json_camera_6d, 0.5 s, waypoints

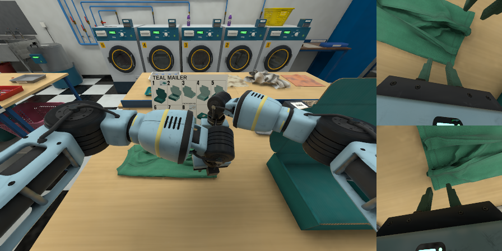R 103 79 592, -6 78 62, -100 -5 -4, 34. L 66 162 478, -5 56 83, 99 -6 10, 33. Base. Head 0 42. Camera 514, 0 -74 -67
{"right": {"position": [0.103, 0.079, 0.592], "rotation": [0.000, 0.623, -0.782, -0.998, -0.046, -0.037], "gripper": 0.034}, "left": {"position": [0.066, 0.162, 0.478], "rotation": [-0.108, -0.827, 0.552, 0.993, -0.063, 0.100], "gripper": 0.033}, "base": [0.000, 0.000, 0.000], "head": [-0.001, 0.734]}

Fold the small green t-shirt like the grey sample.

{"right": {"position": [0.104, 0.087, 0.600], "rotation": [-0.002, 0.623, -0.782, -0.998, -0.047, -0.035], "gripper": 0.036}, "left": {"position": [0.110, 0.176, 0.501], "rotation": [-0.005, -0.830, 0.558, 0.998, 0.029, 0.051], "gripper": 0.036}, "base": [0.000, 0.000, 0.000], "head": [-0.002, 0.733]}
